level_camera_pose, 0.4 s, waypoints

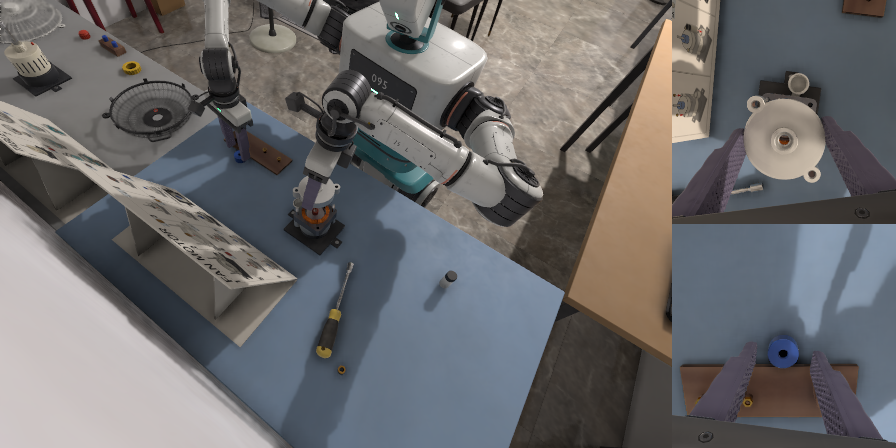R -221 724 674, 0 100 0, -71 0 70, 56. L 1 593 448, -16 99 6, 35 0 94, 78. Base. Camera 1715, 7 85 52, 100 -8 0
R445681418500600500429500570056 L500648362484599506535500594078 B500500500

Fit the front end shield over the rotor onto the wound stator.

L500655362484599506536500593068
